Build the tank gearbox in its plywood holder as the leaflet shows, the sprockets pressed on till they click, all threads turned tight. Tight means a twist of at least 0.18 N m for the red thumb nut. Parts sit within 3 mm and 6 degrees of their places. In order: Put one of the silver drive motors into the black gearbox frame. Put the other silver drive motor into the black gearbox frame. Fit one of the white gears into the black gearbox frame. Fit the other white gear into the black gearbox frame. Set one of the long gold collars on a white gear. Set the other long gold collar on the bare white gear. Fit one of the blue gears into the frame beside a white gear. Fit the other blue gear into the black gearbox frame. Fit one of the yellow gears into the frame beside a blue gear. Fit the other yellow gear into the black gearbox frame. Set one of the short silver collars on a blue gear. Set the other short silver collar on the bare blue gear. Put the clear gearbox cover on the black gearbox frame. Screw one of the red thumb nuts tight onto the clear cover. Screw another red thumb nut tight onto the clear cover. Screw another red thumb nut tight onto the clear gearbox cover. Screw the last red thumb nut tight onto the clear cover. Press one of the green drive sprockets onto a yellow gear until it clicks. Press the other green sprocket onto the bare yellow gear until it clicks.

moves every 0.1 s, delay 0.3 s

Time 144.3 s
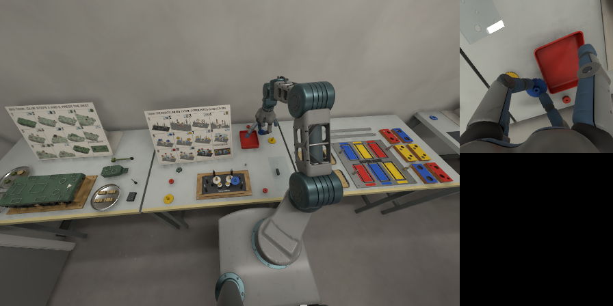C555 R544665404500600501448500585023t500480657i604500653m500521657r401500655e557565341

R462492457499483500500
R461492457499483500500
R461491456499482500500
R461491457499482500500
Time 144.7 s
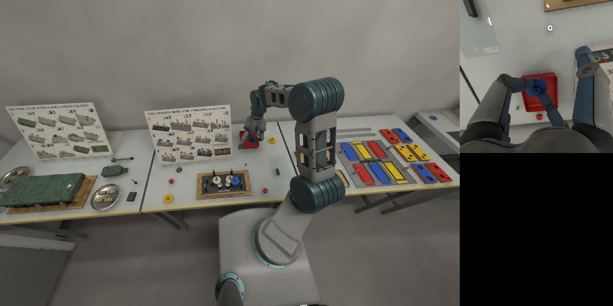C555 R528661385500600501428499569023t500480657i598500655m500521657r402500656e552557329

R462492457499482500500
R461492457499482500500
R461491457499483500500
R461491456499483500500
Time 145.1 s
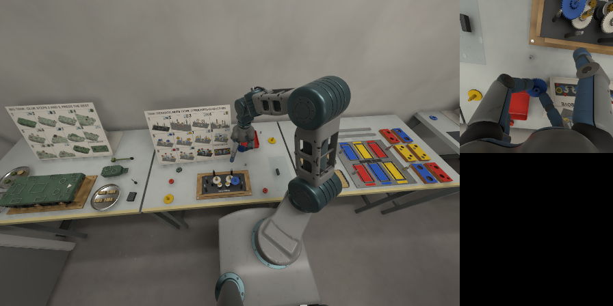C555 R512658367500600501412500548023t500480657i597500656m500521657r403500656e548552319

R461492456499482500500e492499487
R462492457499482500500
R463492457500483501500
R463498459500484501500
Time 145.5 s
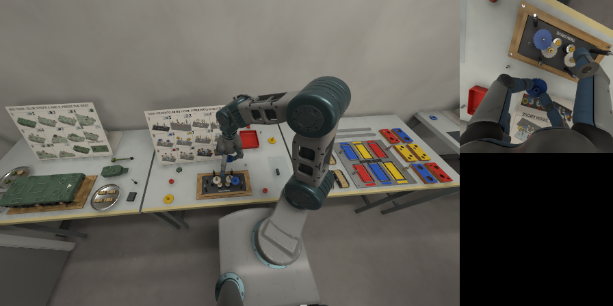C555 R496654348500600500403500524023t500480657i597500656m500521657r403500656e544550312

R466504463499487500500
R477512475499492500500
R489518488
R498518496
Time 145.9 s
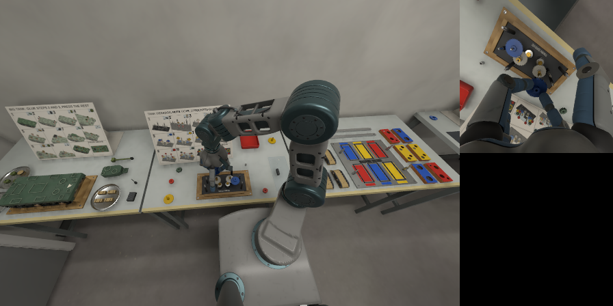C555 R483653333500600501400500504023t500480657i597500656m500521657r403500656e540550309

R500513499
R500508500
R500505501
hold
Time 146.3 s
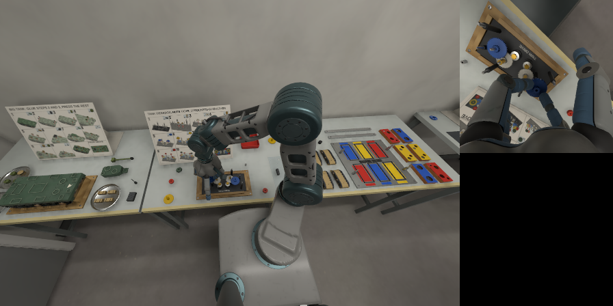C555 R478660328500600500400500499023t500480657i597500656m500521657r403500656e533552309

hold
hold
R501500500
R501501500
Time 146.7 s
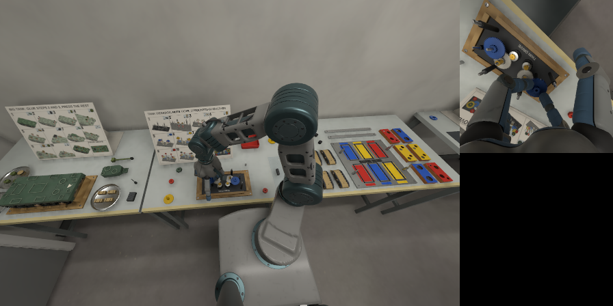C555 R478661328500600500400500499023t500480657i597500656m500521657r403500656e532552310

R501503500
R501505500
R501505500
R500505500
R500504500
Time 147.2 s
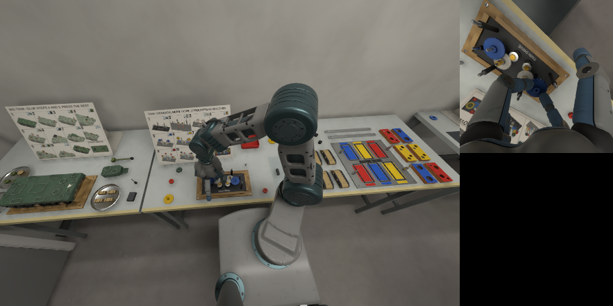C555 R478663328500600500400500499023t500480657i597500656m500521657r403500656e532552310

R500503500
hold
hold
hold
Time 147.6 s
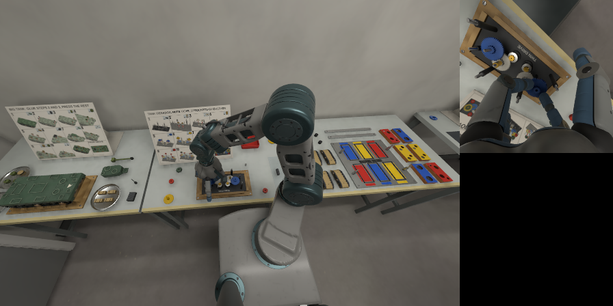C555 R478664328500600500400500499022t500480657i597500656m500521657r403500656e531553310

R500506500
R500512500
R500514500
R500511500
R500508500
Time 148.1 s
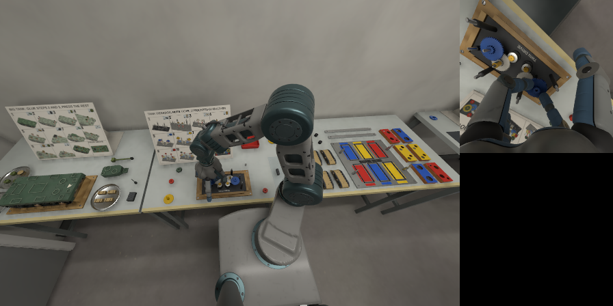C555 R478666328500600500400500499022t500480657i597500656m500521657r403500656e529554311

R500506500i501500500
Rt500505498i507500497m500491496r493500496
Rt500499499i518500490m500498498r482500489
Rt500496500i520500487m500503500r481500488
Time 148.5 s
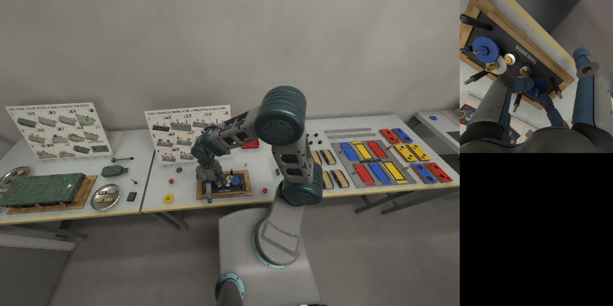C555 R478670328500600500400500499022t500480657i597500656m500521657r403500656e527555311

Rt500495500i518500487m500504500
Rt500496501i512500490r488500491
Ri508500493r491500493
Rr493500494
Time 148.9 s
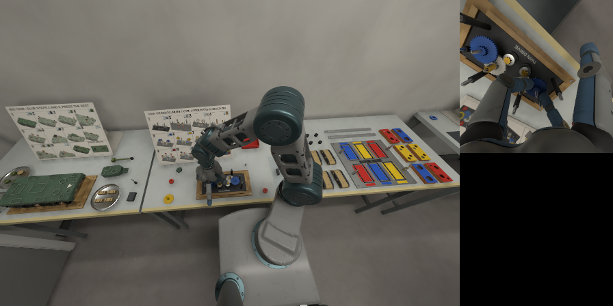C555 R478671328500600500400500499023t500479657i611500649m500521657r389500648e527555311

hold
hold
R500491500
R499481499
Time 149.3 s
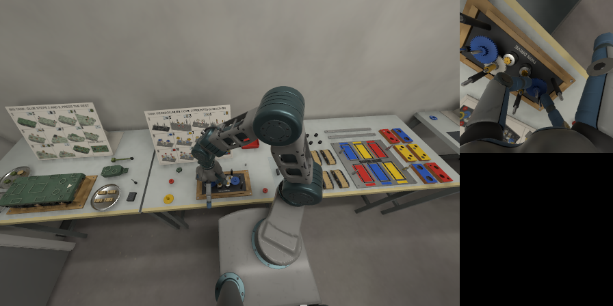C555 R478671328500600500400500499031t500475658i623500638m500525657r377500639e527555311

R495470498
R487465496t500505500m500495500
R471475491500504500500
R456491486500507500500
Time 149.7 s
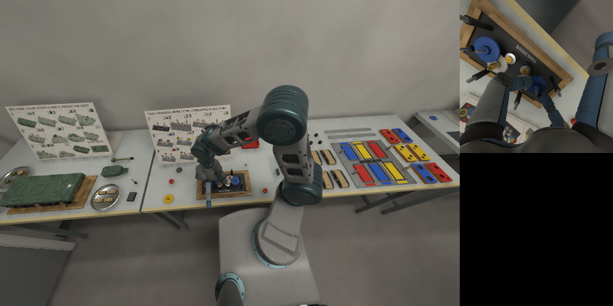C555 R478667328500600500400500499031t500475658i624500638m500525657r376500638e529554311

R448504484500509499500t500504498i499500501m500496498r501500501
R447510484500509500500t500501500i500500501m500499500r500500499
R448512484500509500500r500500499e456519499
R447512483500509501500r499500499
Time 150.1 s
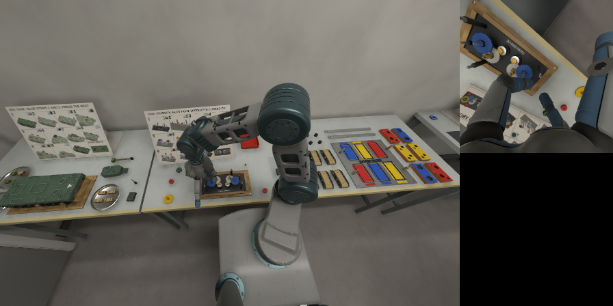C555 R464658323500600500400500506022t500479658i624500638m500521657r376500638e521554310

R448512483500509501500
R449512484500509501500
R457512487500507501500
R468512490500505501500
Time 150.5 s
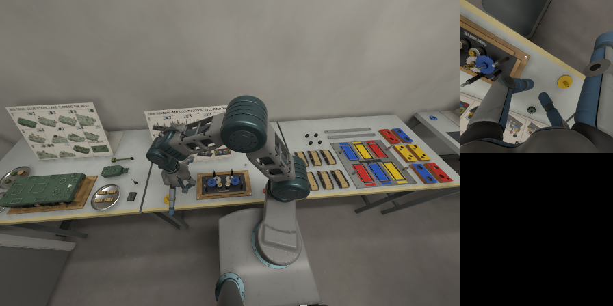C555 R442663316501600500402501519021t500480658i624500638m500520657r376500637e502562309

R481512494
R491511497
R498507500
hold
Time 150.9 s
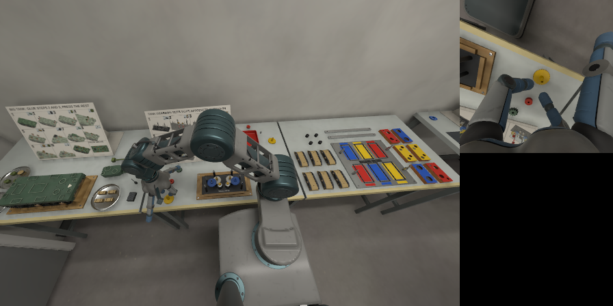C555 R426668311501600500404501529021t500480658i624500638m500520657r375500637e489569308

hold
hold
R500510500
R500520501
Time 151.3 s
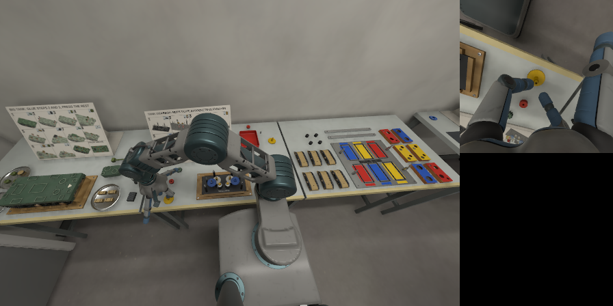C555 R425670311500600500404500529021t500480658i624500638m500520657r375500637e488569308

R500526501
R500525500
R501519500
R500512500
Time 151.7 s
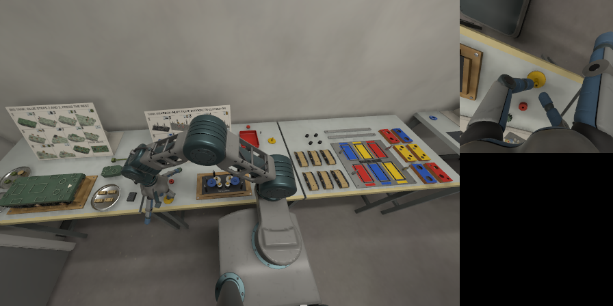C555 R425676311500600500404500529021t500480658i624500638m500520657r375500637e485572308

R500506500
hold
hold
Rt500504500m500496500
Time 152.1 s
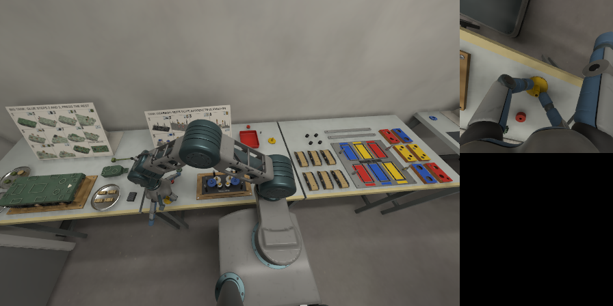C555 R425683311500600500404500529020t500481657i624500638m500520657r375500637e483575308

hold
Rt500504500m500496500
Rt500504500m500496500
Rt500504500m500496500
Rt500500499m500499500r501500501
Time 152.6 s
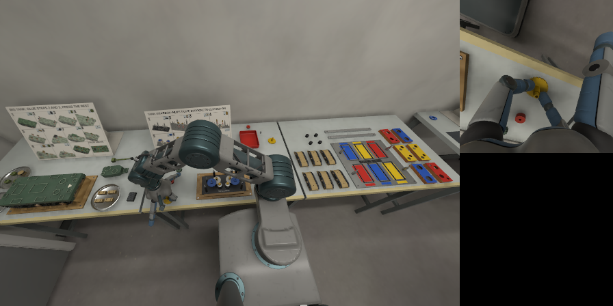C555 R425683311500600500404500529013t500484657i624500638m500517657r375500637e483575308

Rt500502498i499500501m500495497r503500502
Rt500505497i496500504m500491495r507500506
R501500500t500508496i493500506m500489494
R503494501t500507497i493500506m500490495r507500505
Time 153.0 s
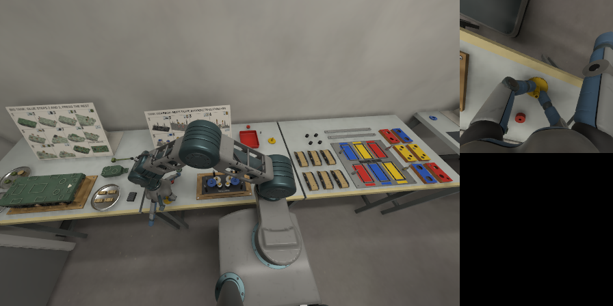C555 R425683311500600500404500529010t500485657i624500639m500515657r376500638e483575308

R507487503i493500506r507500505
R517482507500497500500i493500505r507500505
R527481512500494500500i493500505r507500505
R537480517500491500500r507500505
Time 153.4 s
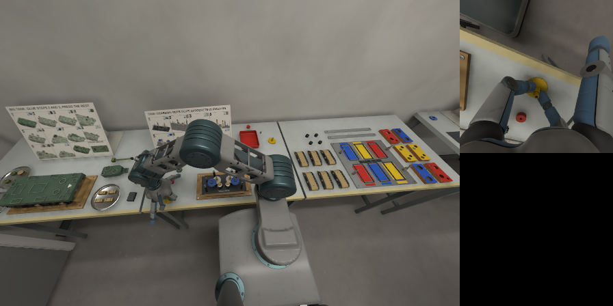C555 R426680311500600500404500529008t500487656i616500645m500514657r385500645e485573308

R542479519500489500500i494500504r507500504
R545479519500488499500i494500504r507500504
R545479519500488499500r508500504e542482504
R545480519500488499500e544485502
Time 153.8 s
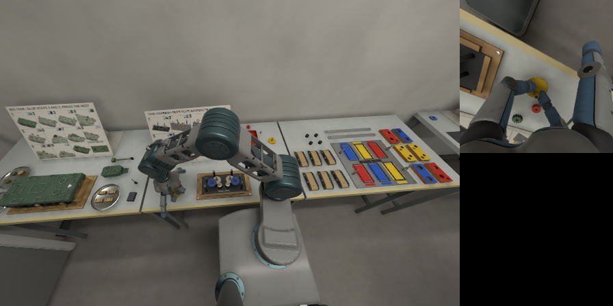C555 R440672318499600500401499517008t500487656i610500650m500514657r392500650e499565310

R545480520500489499500r505500503
R541482518500490499500r504500502
R536487516500491499500
R527495512500494499500
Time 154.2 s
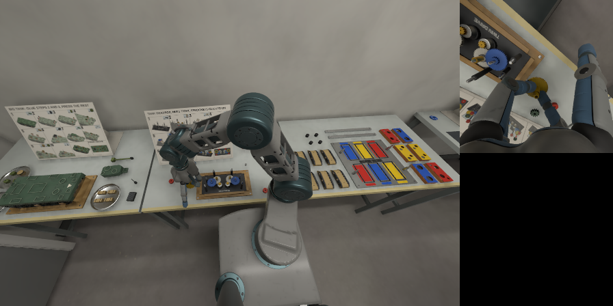C555 R459663326499600500400499500008t500487656i605500653m500514657r400500654e517557312

R518501508
R508506504
R503508501
R501507500
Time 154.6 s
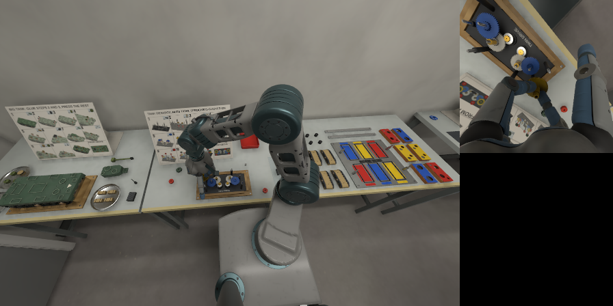C555 R471660331500600500400500490008t500487656i605500653m500514657r402500655e527554312

R500504500
hold
hold
hold
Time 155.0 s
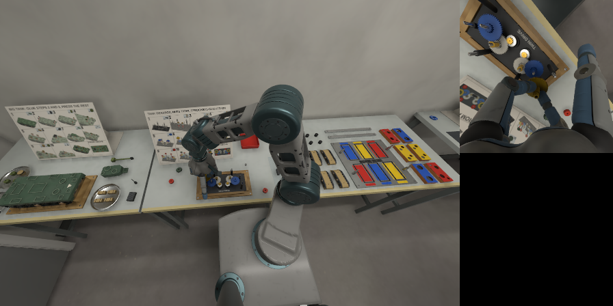C555 R471663332500600500400500491008t500487656i605500653m500514657r403500655e526555312

R500501500
hold
R501502500
R501503500
R500504500
R499504500
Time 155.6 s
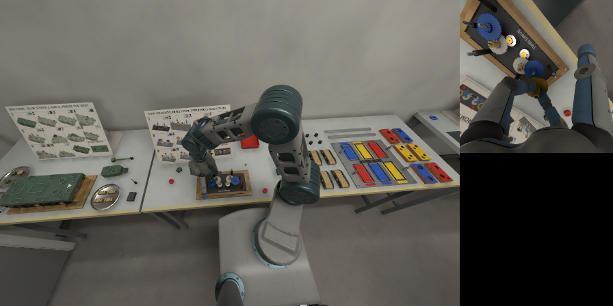C555 R471663332500600500400500491008t500487656i605500653m500514657r403500655e526555312

R500504500
R500504500
R500503500
R500501500
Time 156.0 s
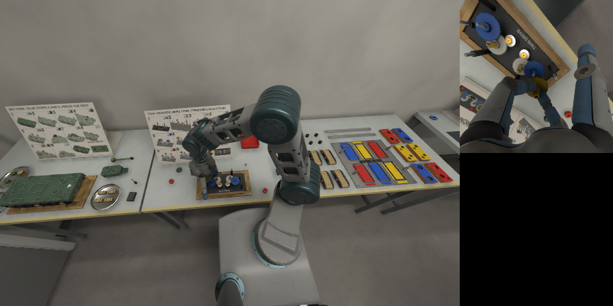C555 R471665332500600500400500491008t500487656i605500653m500514657r403500655e525555313

hold
hold
R500504500
R500507500
R500508500
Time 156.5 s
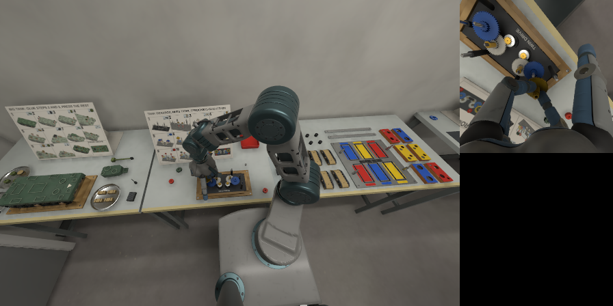C555 R472666332500600500400500491008t500487656i605500653m500514657r403500655e524555313

R500506500t500504498i501500500m500492496
Rt500502499m500497499
Rt500499500i499500500m500501500
Rt500497500i499500500m500503500
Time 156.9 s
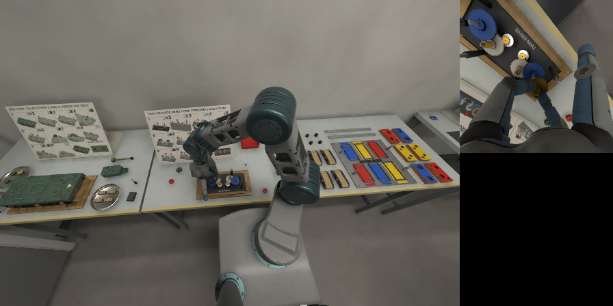C555 R472669332500600500400500491008t500487656i605500653m500514657r403500655e523556313

hold
hold
Rt500499500i502500499m500502500r498500499
Rm500501500
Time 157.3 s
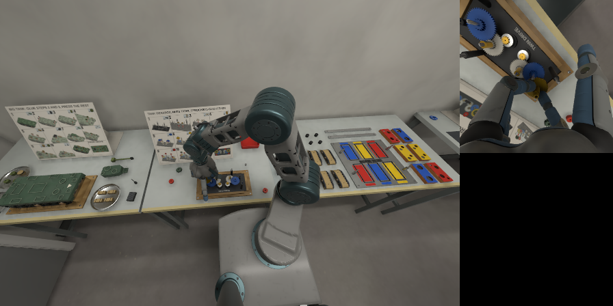C555 R471669332500600500400500491012t500485657i604500653m500516657r403500655e523556313

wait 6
R500491500
R500481500
R501467500t500499501i508500495m500501501r489500494
R502458502t500498501i512500491r486500492
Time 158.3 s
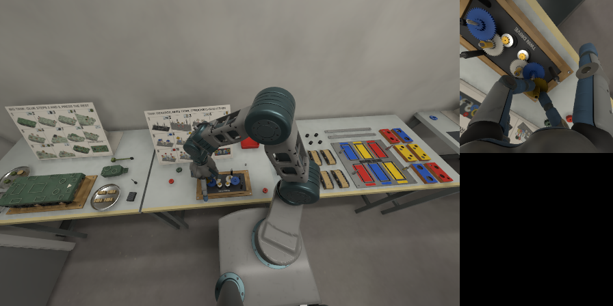C555 R472668332500600500400500491015t500483657i606500652m500517656r401500655e524556313

R510455508m500501501r481500488
R521459516i508500494m500501500r485500489
R534474525i506500495r489500491
R542490532t500499500i506500495m500502500r493500494
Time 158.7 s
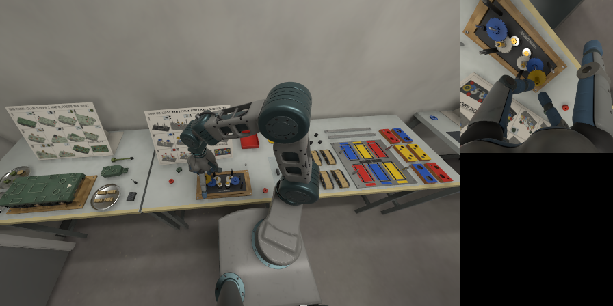C555 R472654332500600500400500491017t500482657i614500646m500518657r391500649e529552311

R545500535500499500500
R545503535500499500500t500499500i503500497
R546503534
R545503534
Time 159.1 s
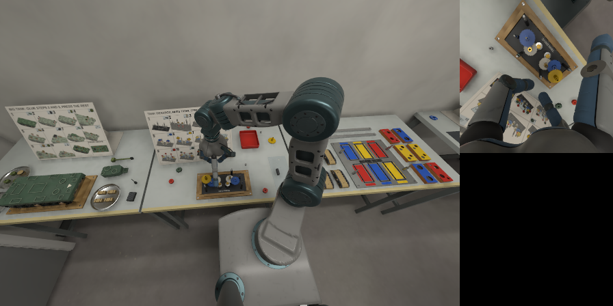C555 R486645343500600500400500490019t500481657i622500640m500519657r378500639e541549310

R545503535
R545503535500499499500
R545503535
R545503534
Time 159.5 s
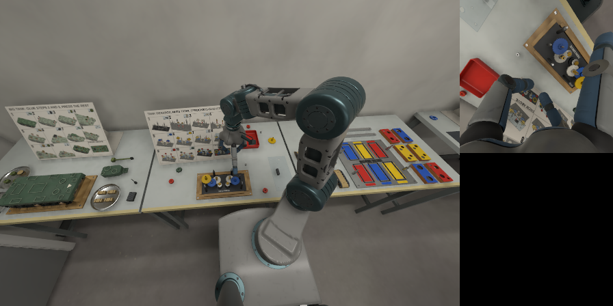C555 R508646360499600500401499490021t500480658i624500639m500520657r376500638e551549312

R545503534501500500500
R545503534e514509515
R545503535e515511517
R545503535
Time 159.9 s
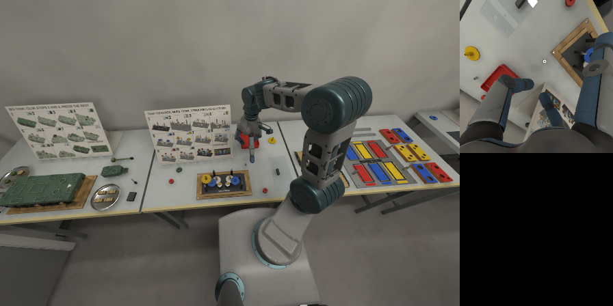C555 R526648375500600499401500488021t500480658i624500638m500520657r376500638e556551317

R545503535
R545504534501499499500
R545505534
R543508533
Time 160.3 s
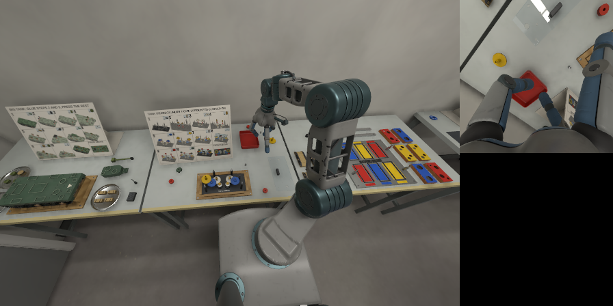C555 R545649389499600499401499488021t500480658i624500638m500520657r376500638e562556325

R536521529
R528534522
R515538512
R505535505501500500500
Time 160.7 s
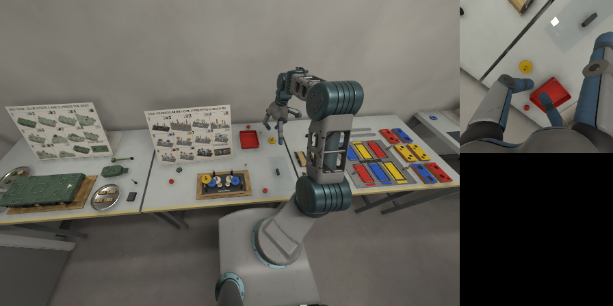C555 R563654403500600499401500487021t500480658i624500638m500520657r376500638e567563336

R499526500
R499518499
R499509499
hold
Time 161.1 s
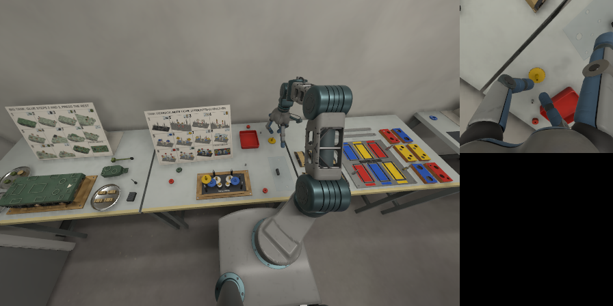C555 R567668406500600500401500487021t500480658i624500638m500520657r376500638e569569343

hold
hold
R500509500
R499519500
R499526500
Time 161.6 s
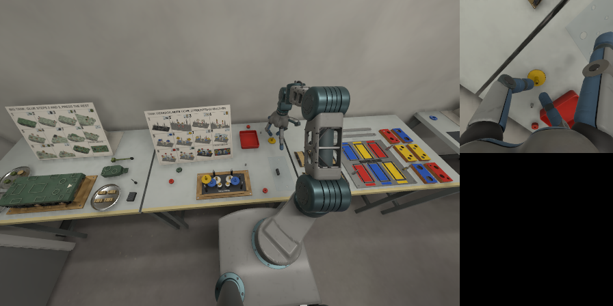C555 R567670406500600500401500487021t500480658i624500638m500520657r376500638e569570343

R499525500
R500519500
R500512500
R500506500
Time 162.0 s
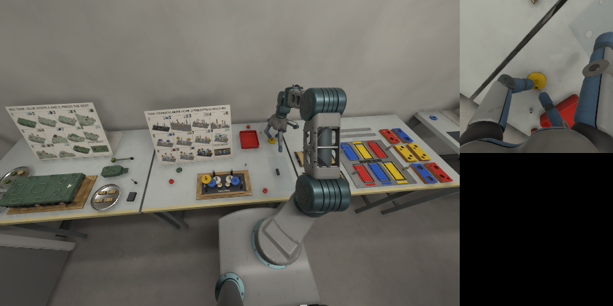C555 R567678406500600500401500487021t500480658i624500638m500520657r376500638e568574346

hold
Rt500499500
Rt500504500m500495500
Rm500496500
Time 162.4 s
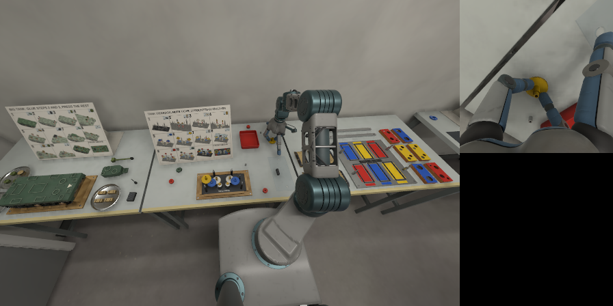C555 R567683406500600500401500487020t500481657i624500638m500520657r376500638e568575348

Rt500504500m500496500
Rt500505500m500495500
Rt500502500
Rt500499500m500495500
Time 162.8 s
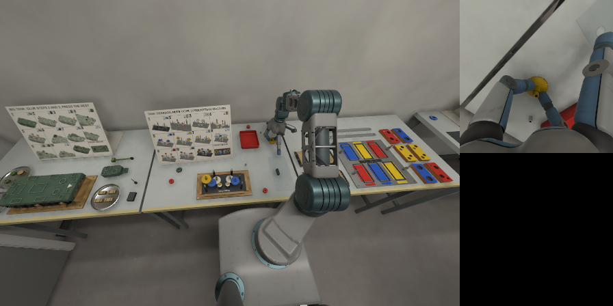C555 R567682407500600500401500487014t500484657i624500638m500517657r376500638e568575347

Rt500502499m500497498
Rt500506497i498500502m500493496r504500503
Rt500510495i494500505m500490494r507500506
Rt500508496i493500506
R499500499i493500506m500489494r507500505
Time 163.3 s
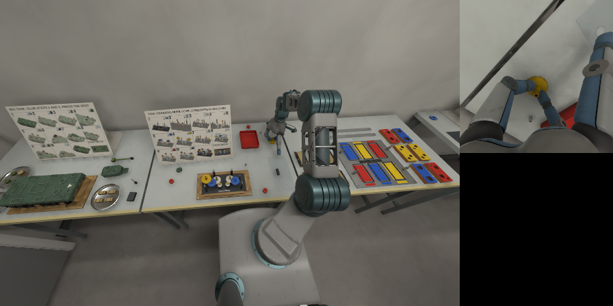C555 R567682407500600500401500487010t500485657i624500638m500514657r376500638e568575347

R498494496i493500505r507500505
R494488492t500506497i493500505m500491495r507500505e500492488
R485484481t500504499i493500505m500495498r507500505
R477485469t500503499i494500504m500496498
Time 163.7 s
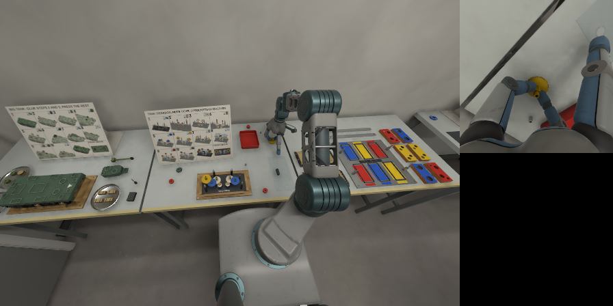C555 R566683406500600500401500487008t500487657i617500644m500513657r383500644e568575347

R469486461i496500502r505500503
R466487457499501500500i499500500r503500502
R465487455t500504498i499500500m500494497
R465488455499501500500i497500502m500493496r502500502
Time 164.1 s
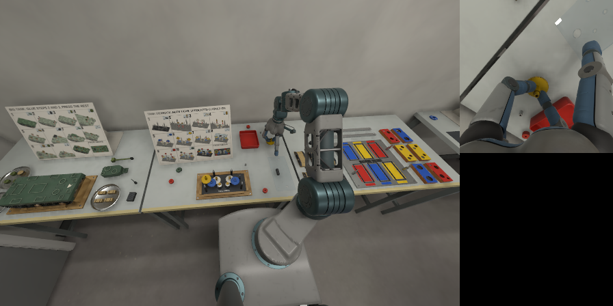C555 R559676397500600501401500487009t500486657i609500650m500514657r391500650e565567337

R465488454t500506497i495500503m500491496r504500503
R465487454i493500504m500490495r506500503
R464487455t500507497i494500503m500489495r504500502
R464488455499501500500t500507496i495500503m500489494
